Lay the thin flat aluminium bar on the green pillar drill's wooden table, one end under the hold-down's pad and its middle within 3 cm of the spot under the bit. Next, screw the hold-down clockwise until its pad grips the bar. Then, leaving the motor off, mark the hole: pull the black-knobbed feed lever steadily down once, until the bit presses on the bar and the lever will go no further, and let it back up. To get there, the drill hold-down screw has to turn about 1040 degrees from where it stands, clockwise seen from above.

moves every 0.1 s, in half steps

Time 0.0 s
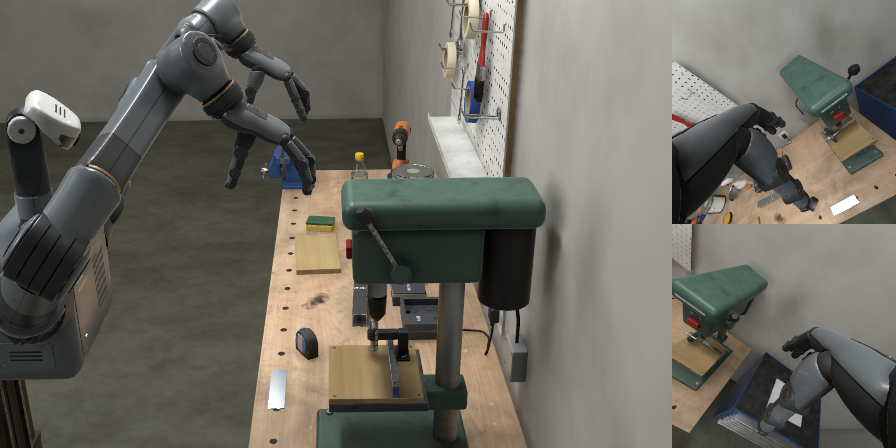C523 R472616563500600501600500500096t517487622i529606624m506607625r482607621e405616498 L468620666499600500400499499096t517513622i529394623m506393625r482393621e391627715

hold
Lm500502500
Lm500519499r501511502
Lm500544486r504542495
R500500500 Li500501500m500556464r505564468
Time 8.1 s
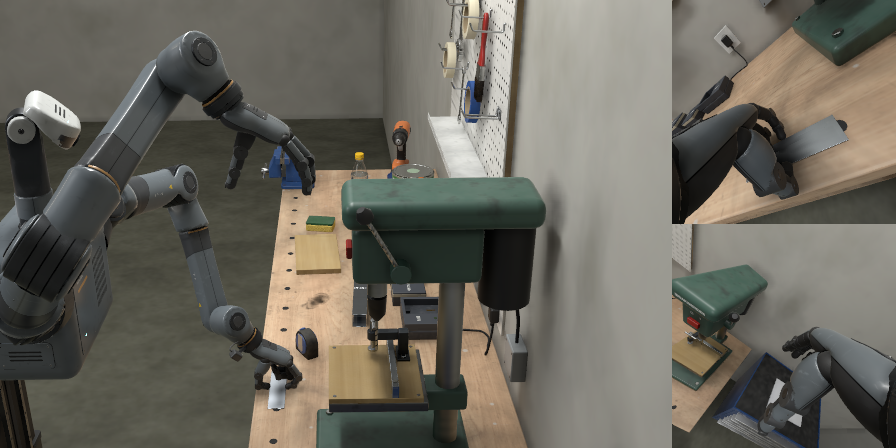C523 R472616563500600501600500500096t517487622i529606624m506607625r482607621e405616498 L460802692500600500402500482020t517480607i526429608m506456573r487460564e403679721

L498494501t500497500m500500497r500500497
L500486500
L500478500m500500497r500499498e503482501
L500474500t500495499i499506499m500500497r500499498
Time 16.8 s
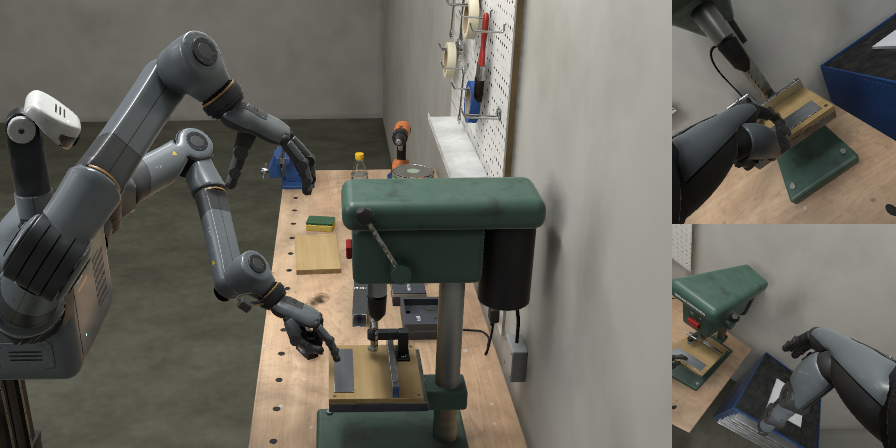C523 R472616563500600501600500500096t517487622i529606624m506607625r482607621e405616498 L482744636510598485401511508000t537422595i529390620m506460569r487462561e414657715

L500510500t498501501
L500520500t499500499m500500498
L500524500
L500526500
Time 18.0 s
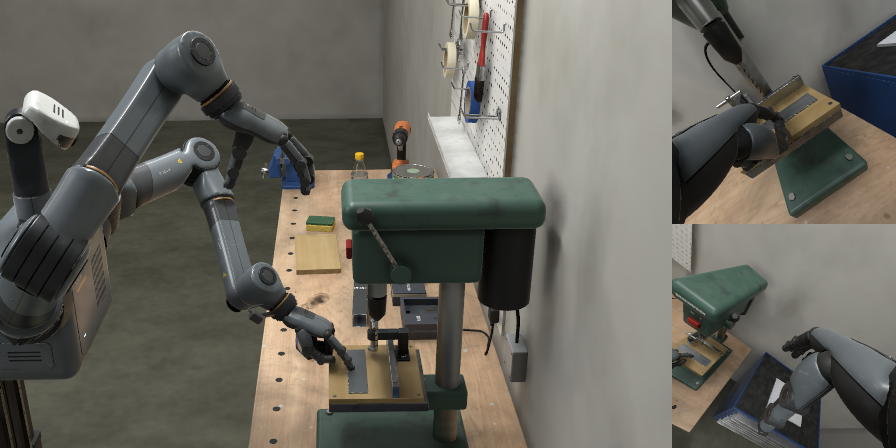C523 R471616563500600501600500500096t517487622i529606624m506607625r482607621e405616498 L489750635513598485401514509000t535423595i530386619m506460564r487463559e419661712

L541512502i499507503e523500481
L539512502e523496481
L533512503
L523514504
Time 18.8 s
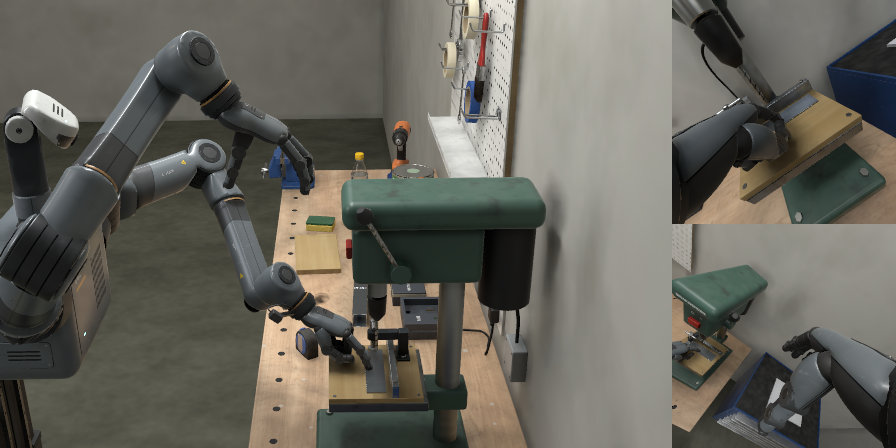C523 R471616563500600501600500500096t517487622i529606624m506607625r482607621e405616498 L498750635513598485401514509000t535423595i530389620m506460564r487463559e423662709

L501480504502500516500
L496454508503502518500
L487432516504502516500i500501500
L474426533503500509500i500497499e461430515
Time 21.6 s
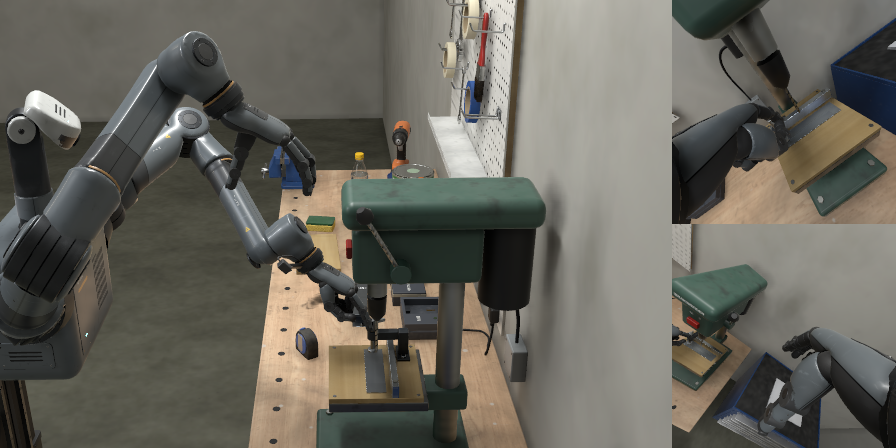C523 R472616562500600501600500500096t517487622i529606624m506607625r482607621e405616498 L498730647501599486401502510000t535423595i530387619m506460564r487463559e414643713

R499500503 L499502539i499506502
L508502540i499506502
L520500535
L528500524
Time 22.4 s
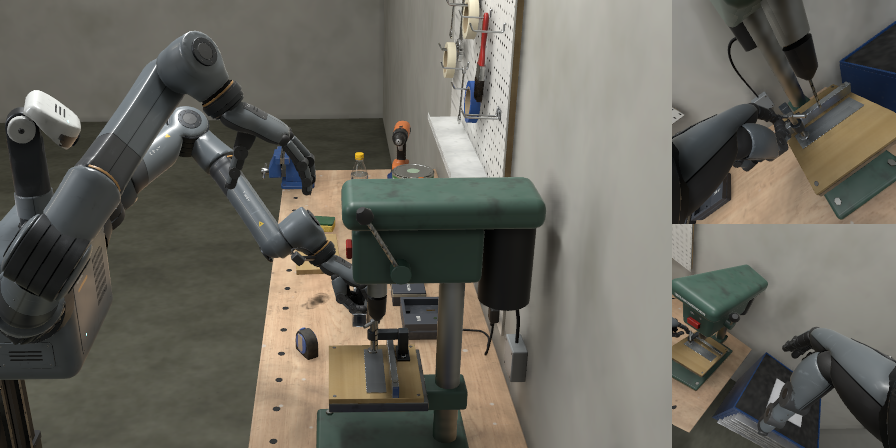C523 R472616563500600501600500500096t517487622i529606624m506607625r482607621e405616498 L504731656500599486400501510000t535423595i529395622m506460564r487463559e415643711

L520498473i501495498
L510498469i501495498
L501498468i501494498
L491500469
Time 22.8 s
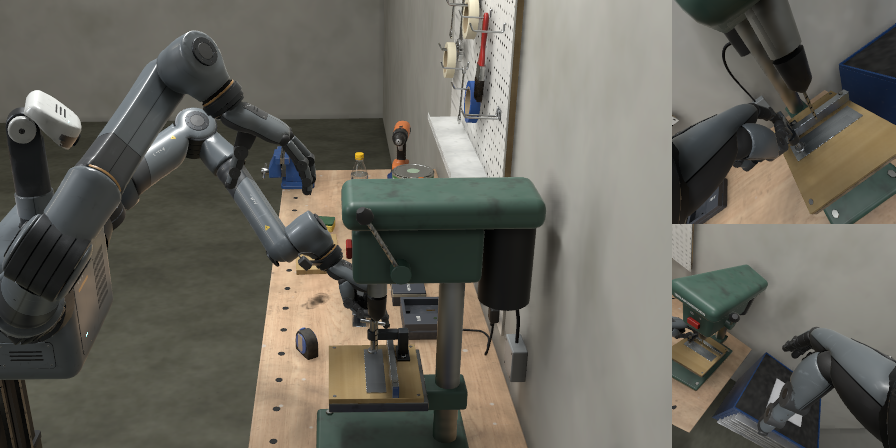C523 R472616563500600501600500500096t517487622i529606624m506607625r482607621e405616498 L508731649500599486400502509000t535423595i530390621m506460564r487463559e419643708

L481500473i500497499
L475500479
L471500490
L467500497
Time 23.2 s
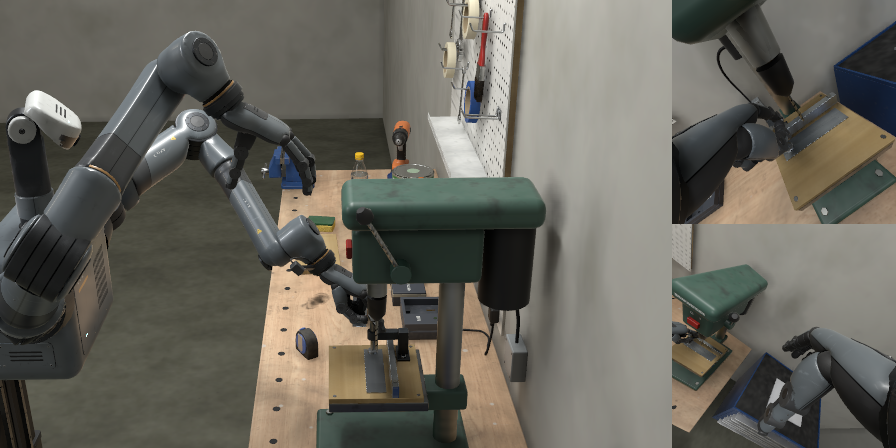C523 R472616563500600501600500500096t517487622i529606624m506607625r482607621e405616498 L504731645500599486400502509000t535423595i530385619m506460564r487463559e419644709

L467500508i500503501
L473500519
L478500527
L487500533i500505502
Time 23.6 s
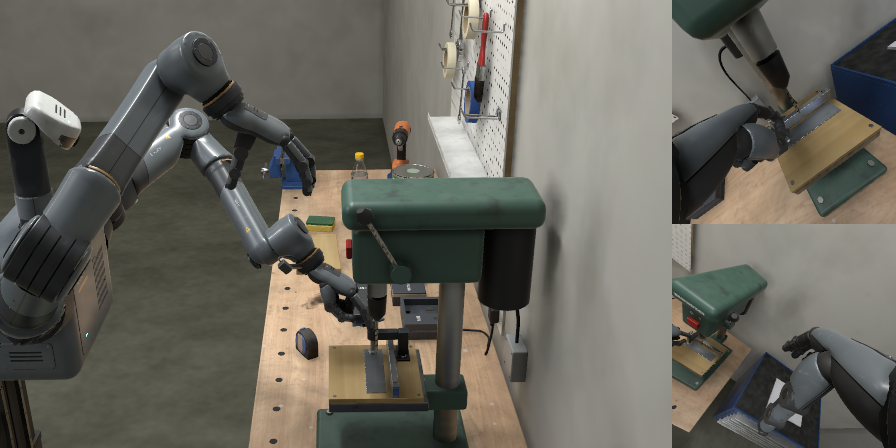C523 R472616562500600501600500500096t517487622i529606624m506607625r482607621e405616498 L498731647500599486401502510000t535423595i530385619m506460564r487463559e414644713

L498502539i499505502
L508502540i499506502e489492504
L518502538i500504502
L527500526
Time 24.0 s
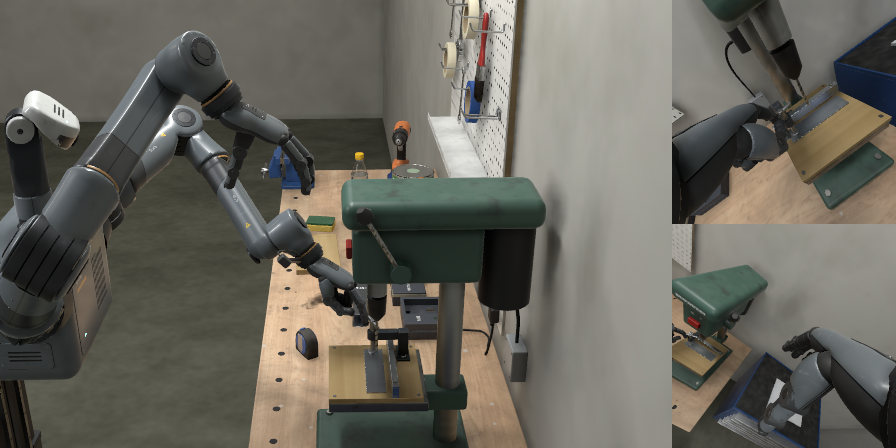C523 R471616563500600501600500500096t517487622i529606624m506607625r482607621e405616498 L498731654500599486401502510000t535423595i529394622m506460564r487463559e411643714

L535500513
L537500501
L533498492i500499499
R501500497 L527498481i500498499
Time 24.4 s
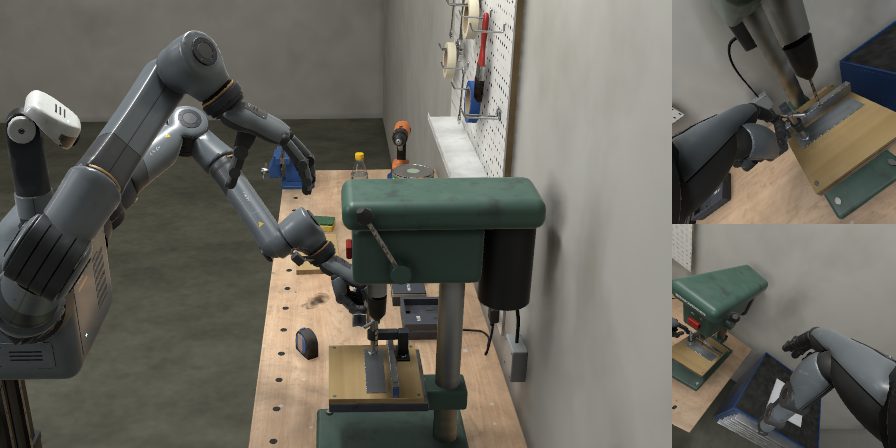C523 R472616563500600501600500500096t517487622i529606624m506607625r482607621e405616498 L505731656500599486400501510000t535423595i529395623m506460564r487463559e415643711

R499500498 L520498473i500497499
L512498470i501495498
L503500467i501494498
L493500469i501494498
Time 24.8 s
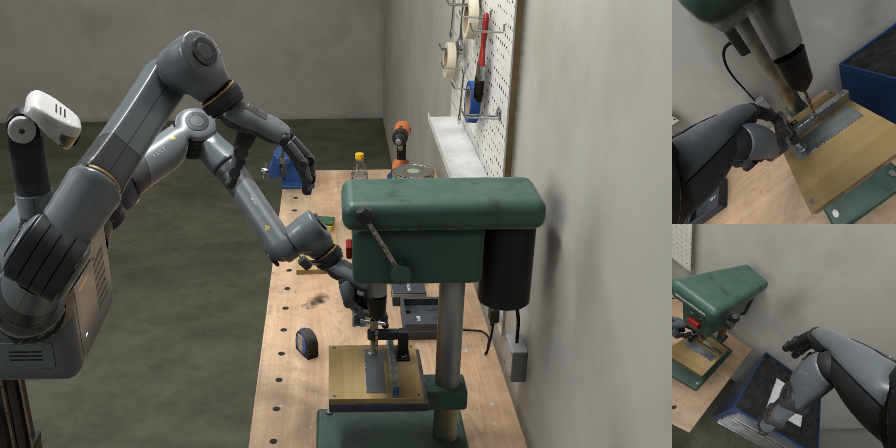C523 R472616563500600501600500500096t517487622i529606624m506607625r482607621e405616498 L508731650500599486400502509000t535423595i529392621m506460564r487463559e419643708

L483500472i501495498
L473500478
L467502487e491496505
L467504497e486496509
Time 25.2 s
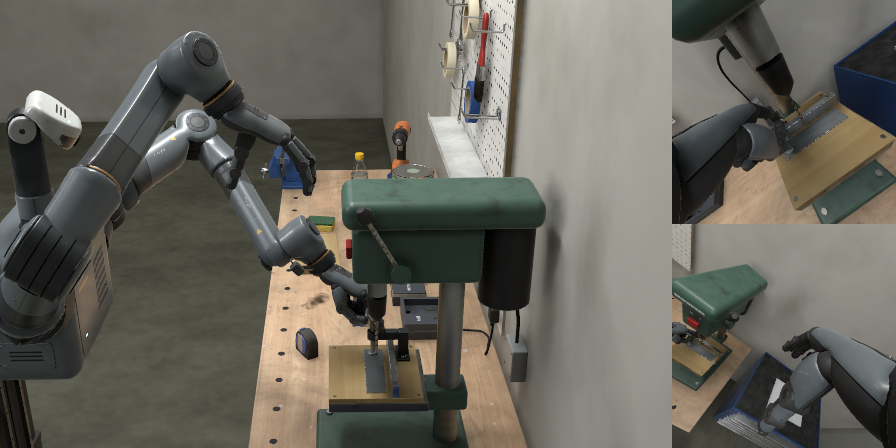C523 R472616563500600501600500500096t517487622i529606624m506607625r482607621e405616498 L505731645500599486400502509000t535423595i530386619m506460564r487463559e419643709

L466508506
L470510517
L476510526i499506503
L484510527501500502500i499507503
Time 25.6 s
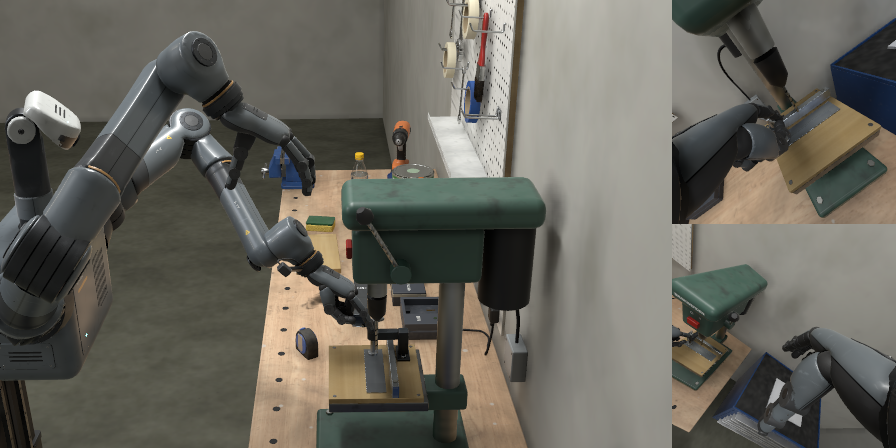C523 R472616562500600501600500500096t517487622i529606624m506607625r482607621e405616498 L498732647501599486401503510000t535423595i530384618m506460564r487463559e414644712

L493508526i499508504
L498506518i499506502
Li500505502
hold
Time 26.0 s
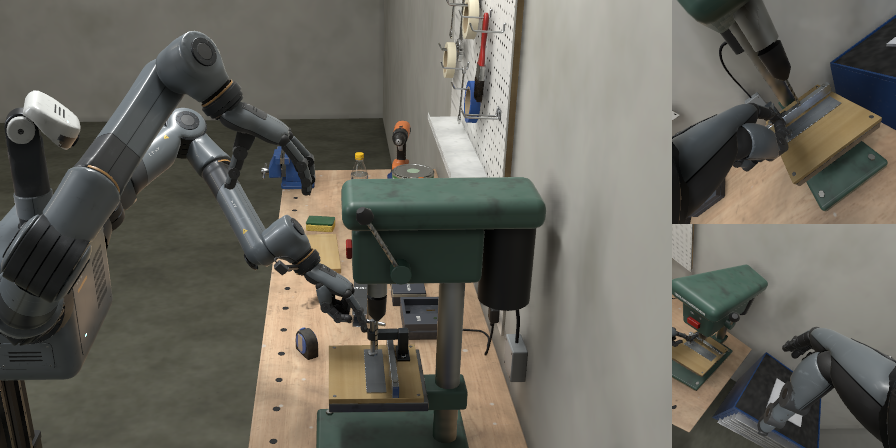C523 R472616563500600501600500500096t517487622i529606624m506607625r482607621e405616498 L496733649501599486401502511000t535423595i530389620m506460564r487463559e412644714

hold
Li500504501
L499504509
L499504513
L502502516i500502501
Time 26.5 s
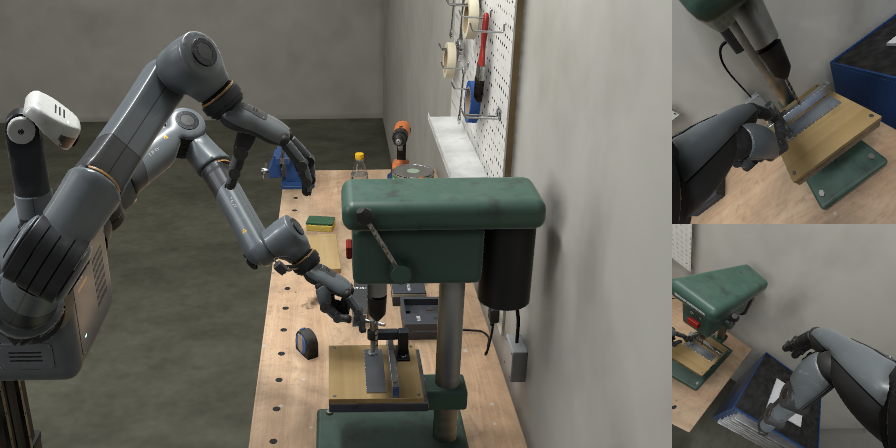C523 R472616562500600501600500500096t517487622i529606624m506607625r482607621e405616498 L496733649500599486401502511000t535423595i529393621m506460564r487463559e412644714

L504502518i500500501
L509502518
L511502519i500499500
L512502521i500500499
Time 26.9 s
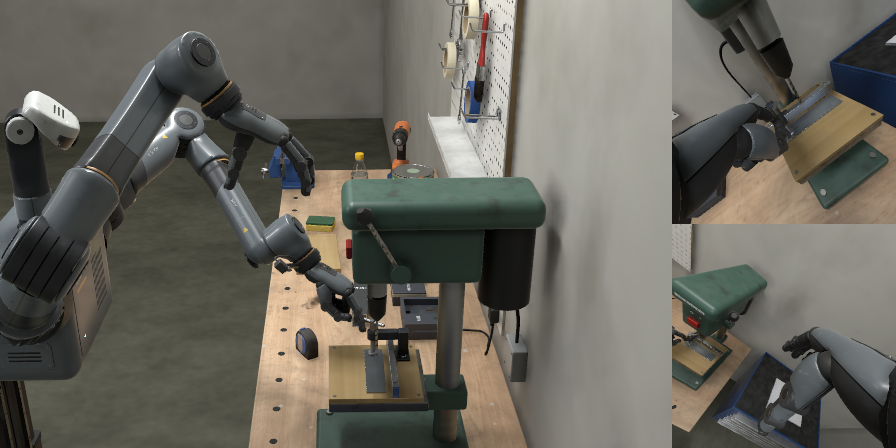C523 R471616562500600501600500500096t517487622i529606624m506607625r482607621e405616498 L497733651500599486401502512000t535423595i529394622m506460564r487463559e412644714

L515502524i500500499
L516504526i500498499
L517504528
L520504531
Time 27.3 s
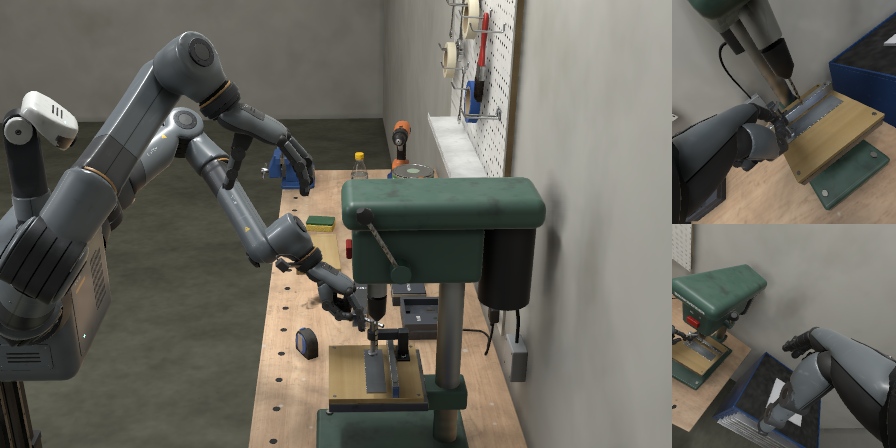C523 R471616561500600501600500500096t517487622i529606624m506607625r482607621e405616498 L497732651500599486401502514000t535423595i529398623m506460564r487463559e412644714

L521504535i501494498
L522504537
L525504540i501490497
L529504543i501488496
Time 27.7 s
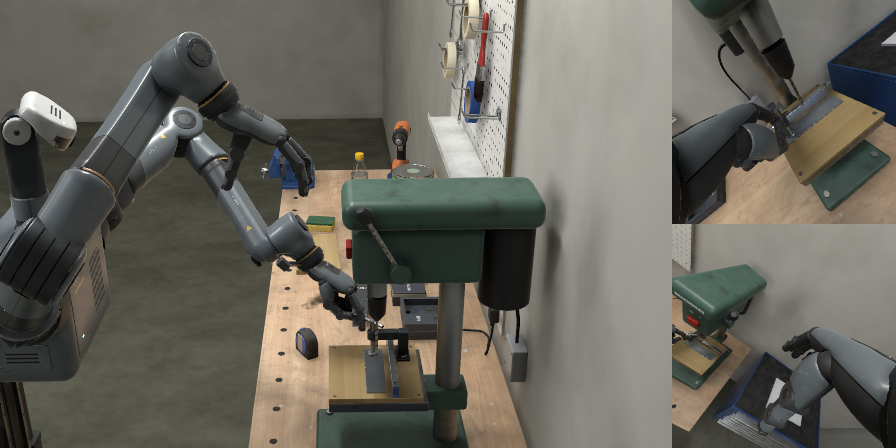C523 R471616561500600501600500500096t517487622i529606624m506607625r482607621e405616498 L498732652500599486401502515000t535423595i529400624m506460564r487463559e412644714

L529506545i502486496
L531506548i502485495
L534506551i502484494
L537506554i502483493
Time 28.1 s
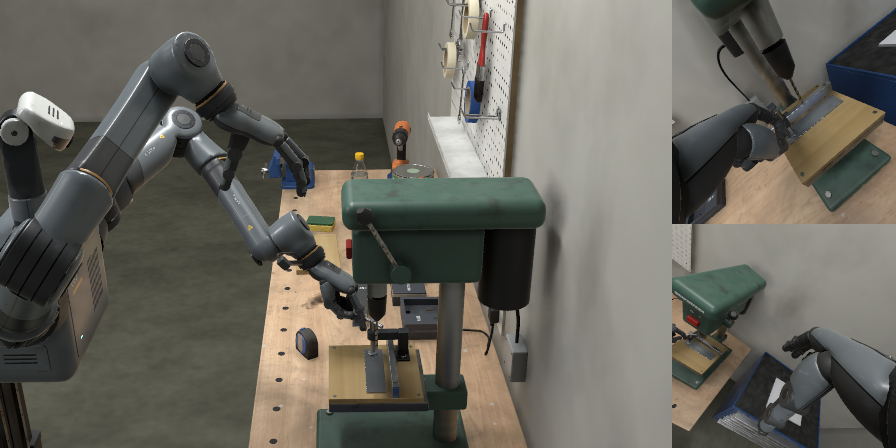C523 R470615560501600501600499500096t517487622i529606624m506607625r482607621e405616498 L498732652500599487402503518000t535423595i529399624m506460564r487463559e412644713

L511508513498500501500
Li502481492
L515506511i502484492
R508502504 L516504513i502485492
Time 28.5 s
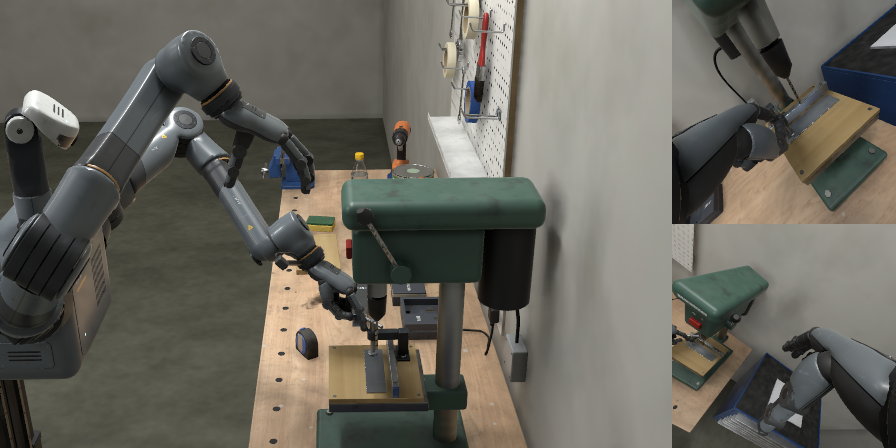C523 R472616564500600501600500500096t517487622i529606623m506607625r482607621e406616498 L498733653500599485403503522000t535423595i529392622m506460564r487463559e411644714

R504502492 L517502511i502484492
R507502495 Li502485492
R513504506t500502501i500498501m500497500r500497500 L518500508
R522508518501500497500t500508502i499492501m500492500r501492500 L508494499
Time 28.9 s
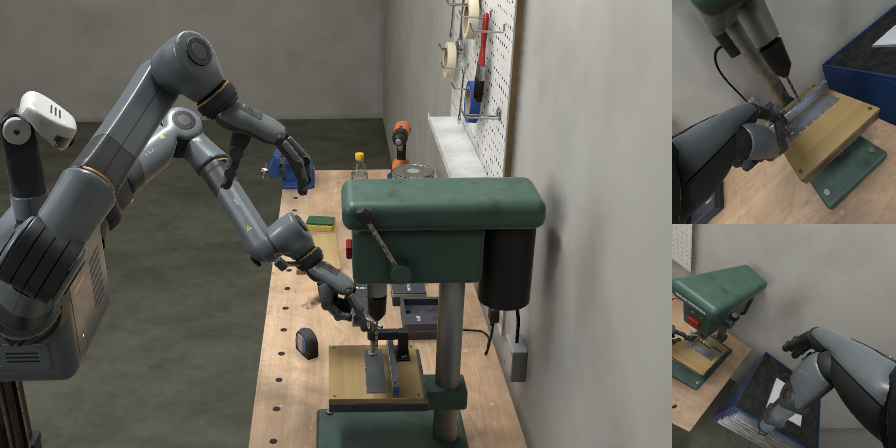C523 R470615562501600501600499500096t517487622i529606624m506607625r482607621e405616498 L497733652500599486402503520000t535423595i529391621m506460564r487463559e412644714

R528512528502502493500t500511501i499489501m500488500r501488500 L492484490
R536520538502504489500t500510501i499489500m500488500r501489500 L470464488
R542526549505504485500t500512500i499489500m500488500r501488500 L445454497
R544528560508504480500t500512500i499488500m500488500r501488500 L449456530i499507504
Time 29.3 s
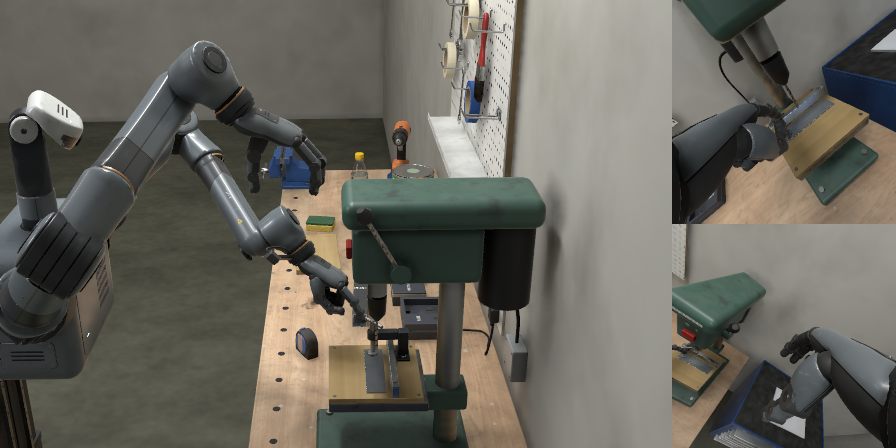C523 R479620570508600503600492497076t517500624i528592625m506593625r483593621e409616500 L491727650500599486402503518000t535423595i531376613m506460564r487463559e405642717

R546530572507504478500t500503500i500498500m500499500r501494500 L468466568i499512507
R551534579506504476500t500514500i499492500m500496500r500495500e535498532 L495484589i499512506
R558536581506506476500t500503500i500497500m500496500e534498534 L517498596
R562536575507506478500t500507500i500495500m500497500 L525502595i500503501
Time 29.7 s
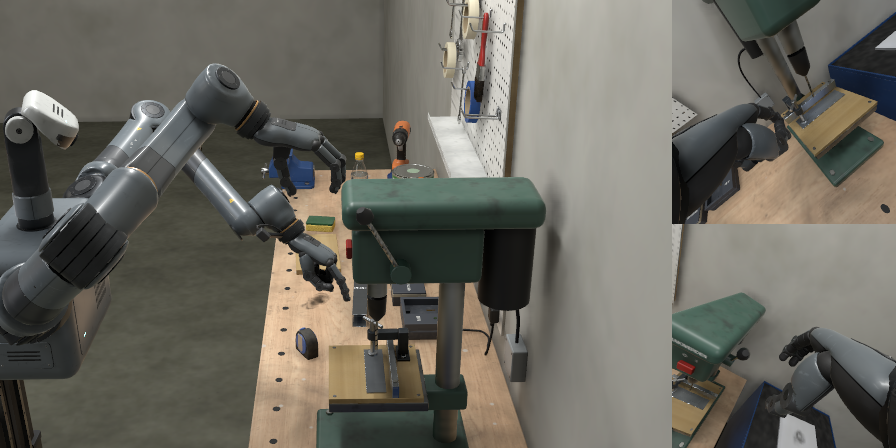C523 R490626587525597507597475492056t517512624i527583625m506586625r484584621e417616507 L488722668500599485402503518000t535423595i530389620m506460564r487463559e392642721

R559536568507504478500t501517498i499489499m500492499 L525500591
R547530557508504480500t500499500i500501500m500499500 L521498584
R535524547506504483500i500502500 L515496574
R523516532504502488500 L511496558
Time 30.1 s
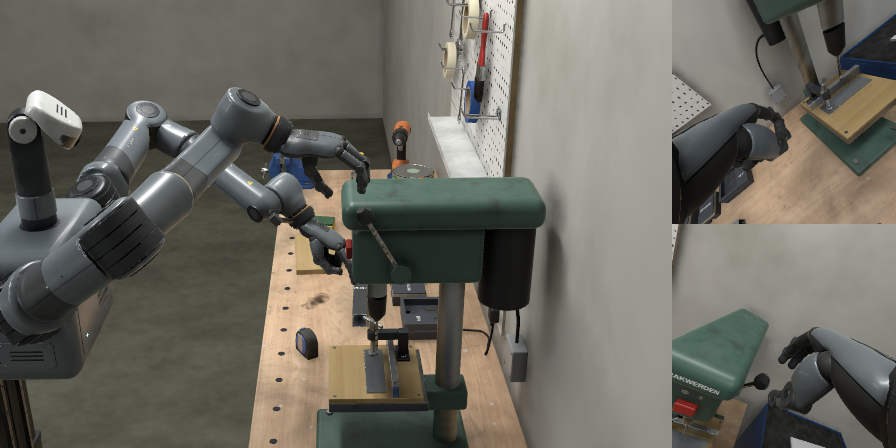C523 R502633601539592510592463488049t517516624i527581625m506582624r484584621e425618516 L492722686500599485402502518000t535423595i530389620m506460564r487463559e388642722

R513510519504502492500i500502500 L506498540
R507502508 L503500520
hold
hold
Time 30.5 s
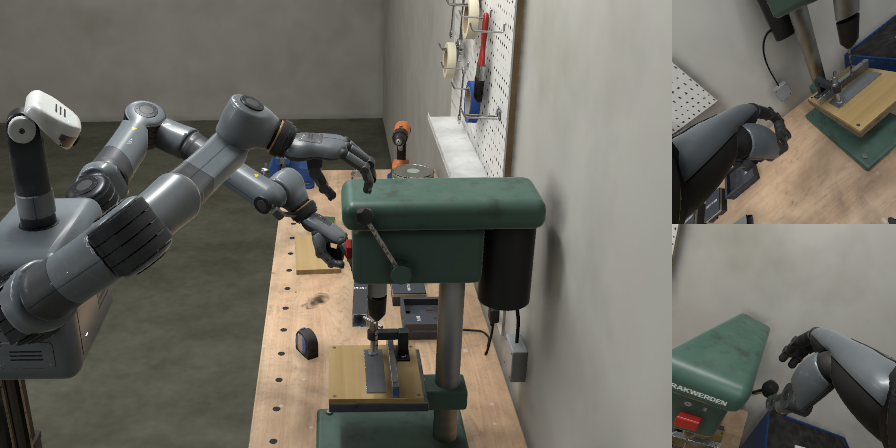C523 R504634604542590511590460486055t517511624i527582625m506583625r484584621e427619518 L493722692500599485402502518000t535423595i530390620m506460564r487463559e388642722

hold
hold
R498500501
R503508501t500505500i500495500m500495500r500495500
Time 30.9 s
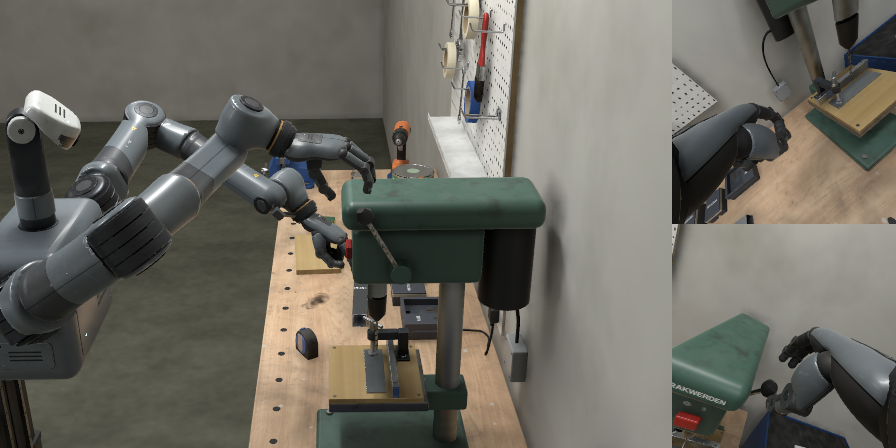C523 R504634603542590511590460486055t517511624i527582625m506583625r484584621e427619518 L493722692500599485402502518000t535423595i530390620m506460564r487463559e388642722

R510520498e501502497
R516532496m500495500r500495500
R517536494t500504500m500499500r500497500
R519540495t500510498i500495499m500497499
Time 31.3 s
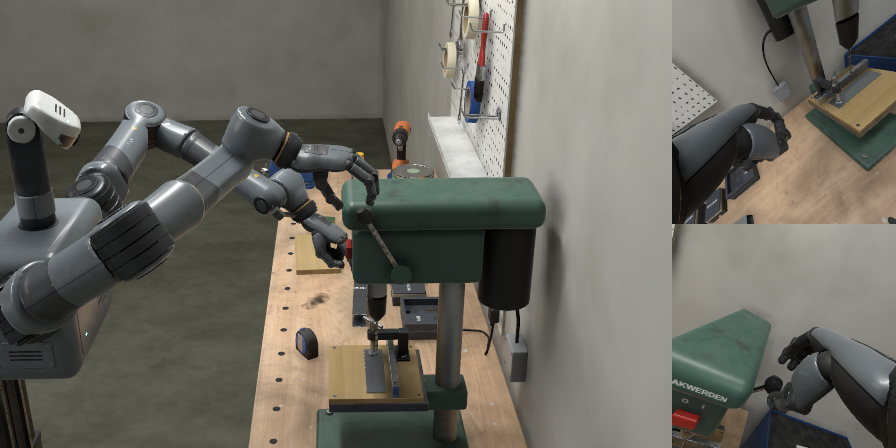C523 R506639603542590511590460486046t517516624i526578625m506578625r485579621e428620518 L493722692500599485402502518000t535423595i530390620m506460564r487463559e388642722

R519540495t500501500i500498500m500499500
R514532497t500507499i500494500m500496500r501493500
R508522499t500501501i500497501m500496501r500495500
R504512500t500508500i499492500m500491500r501490500
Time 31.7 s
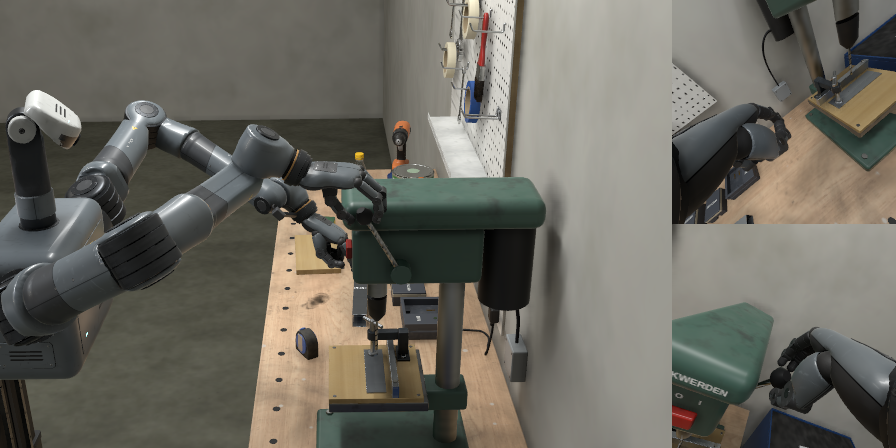C523 R510647602542590511591460486035t517522623i526573625m506575625r485573621e430624517 L493722692499599485402502518000t535423595i530390620m506460564r487463559e388642722

Rt500509500i499488500m500488500r501488500
Rt500503500i500497500m500496500r501494500
Rt501509498i500494498m500499499r500497500
R499500498t502518495i499490497m500499498
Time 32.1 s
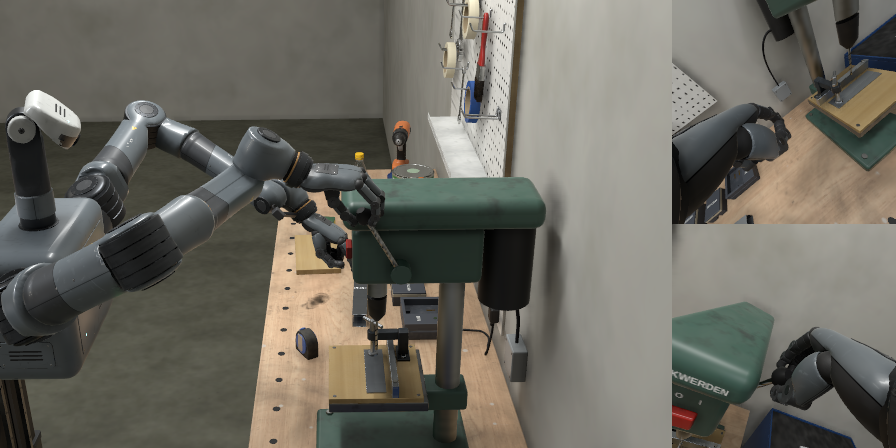C523 R511648602542590511590460486026t517526624i525568625m506568625r486565621e430624517 L493722692500599485402502518000t535423595i530390620m506460564r487463559e388642722

Rt502521493i499487496m500496498
Rt502522493i499485496m500493498r500499500
R500496496t502522493i499484496r500497500
Ri499484495
Rt503524492i499484495m500493498
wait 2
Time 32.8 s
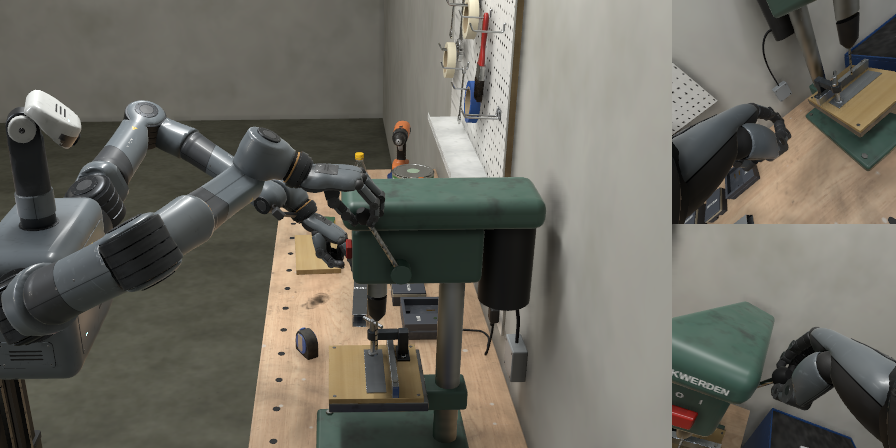C523 R511648602542590511591460486023t517528623i525567625m506567624r486562621e430624517 L493722692500599485402502518000t535423595i530390620m506460564r487463559e388642722

R490502495499500492500m500494498
R479508495500500483500
R468518495499500475500e490506480
R457526495501500468500e492510479
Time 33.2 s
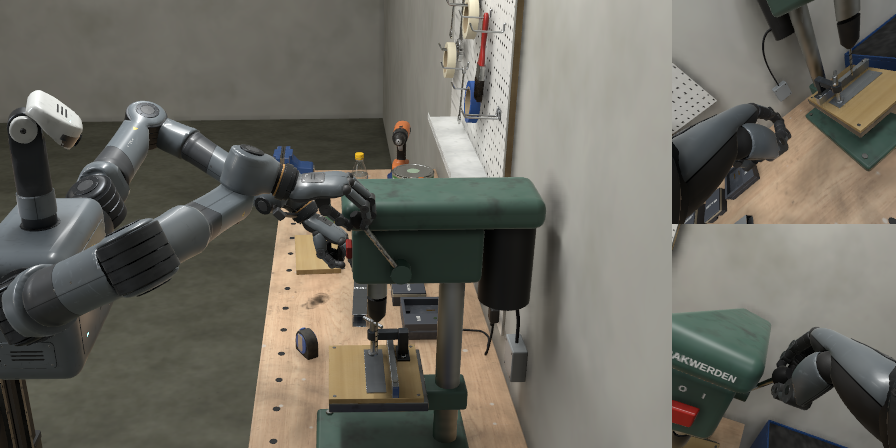C523 R506651602555583510583447487023t517529623i525568625m506568625r486562621e429625514 L494723692499599485402502518000t535423595i530390620m506460564r487463559e388642722

R456532495500500466500e500516483
R459534494499500464500
R462536495501500463500
R464540494502500465500
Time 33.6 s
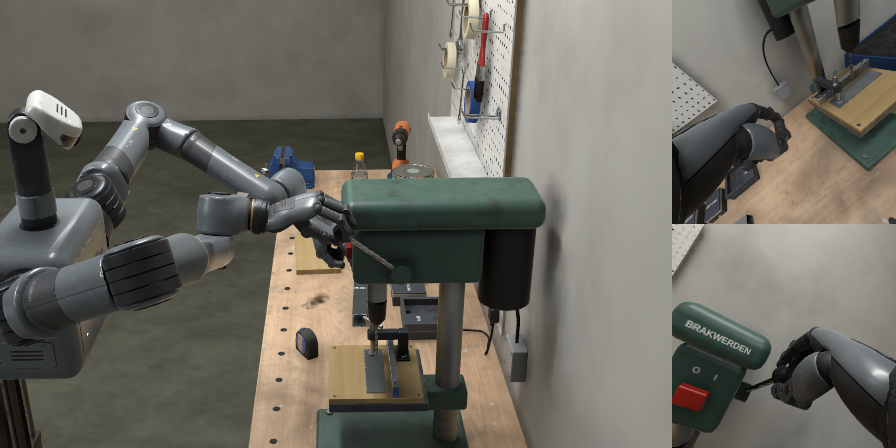C523 R499658602575565511566426486023t517529623i525568625m506568625r486562621e431629512 L494722692499599485402502518000t535423595i530390620m506460564r487463559e388642722

R466542494500500466500
R468544495499500464500e525528516
R473546495501500463500e528530524
R476546494501500463500e530536529
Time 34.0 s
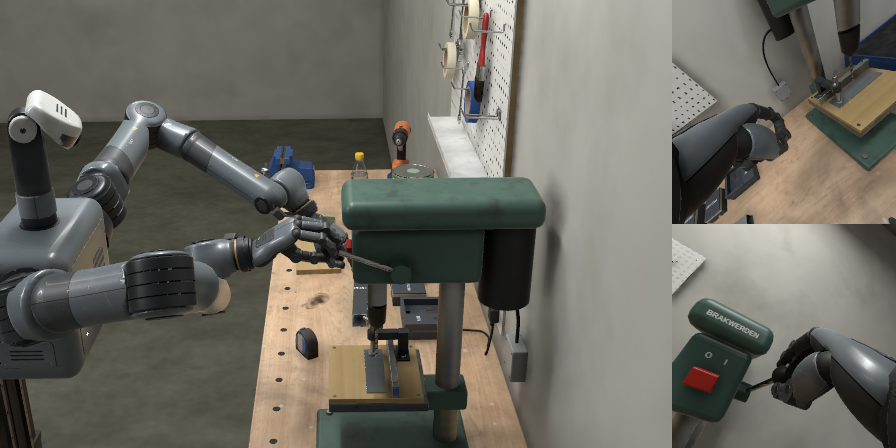C523 R494667602590542511544411486023t517529623i525568625m506568625r486562621e436636516 L494722692499599485402502518000t535423595i530390620m506460564r487463559e388642722

R478548493499500464500e530538534
R483550494500500466500
R487552494502500465500e530560534
R489552493501502463500e528576530
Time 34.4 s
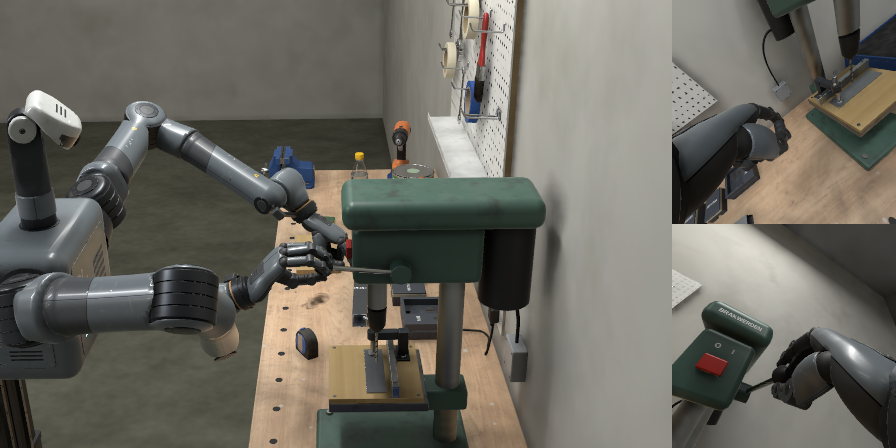C523 R491676602598517512518403486023t517529623i525569625m506568625r486562621e442646523 L493722692500599485402502518000t535423595i530390620m506460564r487463559e388642722

R493552494501502463500e523582521
R498554494501500463500t502522492i499482494m500492497e514602508
R502554493499500464500e501612497
R504554494500502466500e496606500
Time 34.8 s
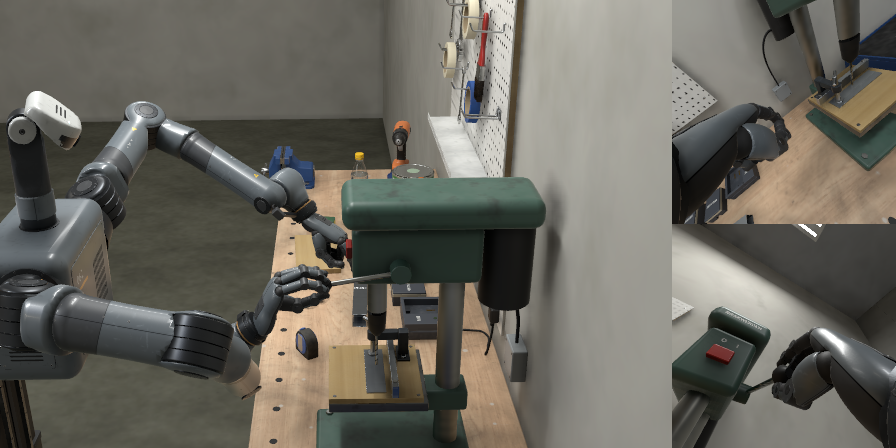C523 R491685603599493512495401486022t517530623i526569625m506568625r486562621e445667525 L493722692500599485402502518000t535423595i530390620m506460564r487463559e388643722

R508552493500502466500e492590507
R511548494501500468500e489578511
R512542493501500470500e489568515
R515540494500502472500e485564518
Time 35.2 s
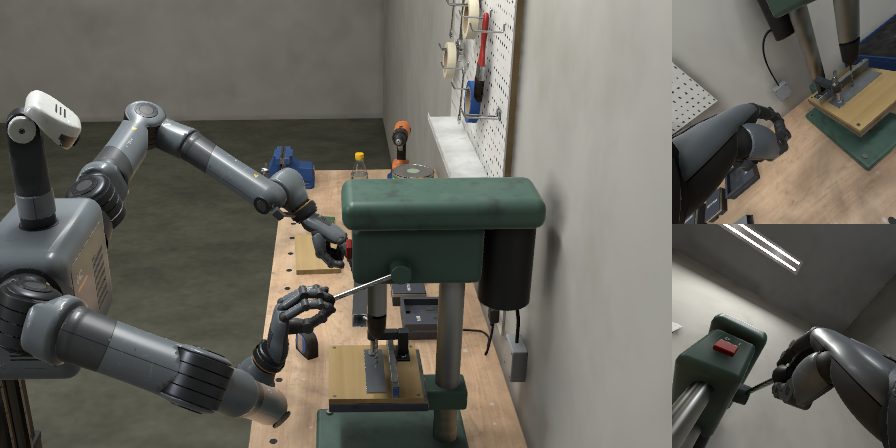C523 R493695603594467511468406486022t517530623i526569625m506568625r486562621e444684528 L493722692500599485402502518000t535423595i530390620m506460564r487463559e388642722

R515534494500502477500e485556518
R514530493499500481500e487546516
R514524493501500485500e489538515
R512520493501502487500e488532513
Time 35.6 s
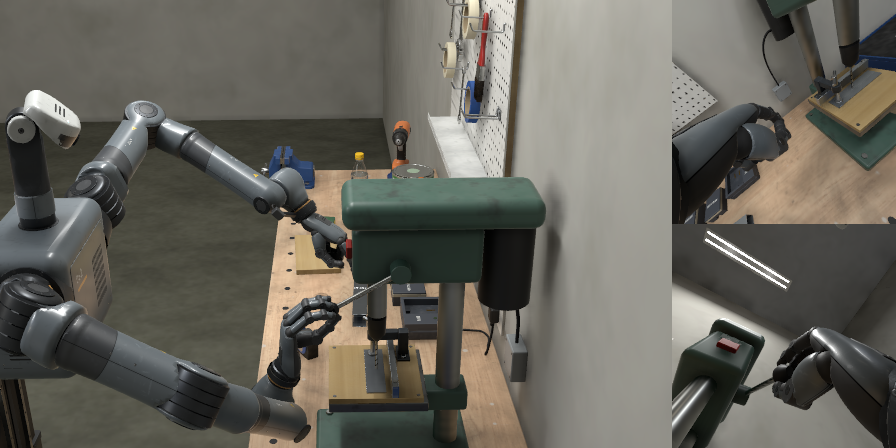C523 R495699603588453511455412485022t517532622i526571625m506570625r486562621e441694532 L493722692500599485402502518000t535423595i530390620m506460564r487463559e388642722

Rt503519494i498479494m500490497
R508512493499500498500t502517495m500489496
hold
hold
